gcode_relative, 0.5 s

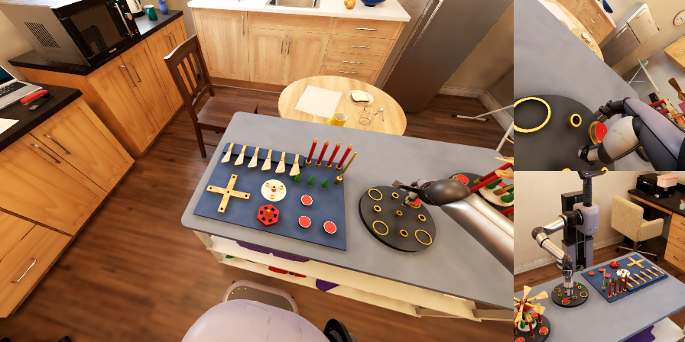R 522 -412 53, 2 -2 -100, 87 -50 3, 51, tips 12 7 104, 20 71 105, 5 72 105, -8 34 55. Base. Camera 122 14 604, 58 14 -81, 23 -97 0

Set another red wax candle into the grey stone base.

G91 G1 X-25.2 Y108.8 Z6.4 A0.6 B0.2 C3.4 S51.6
M100 (ring) 0.0 0.0 1.0
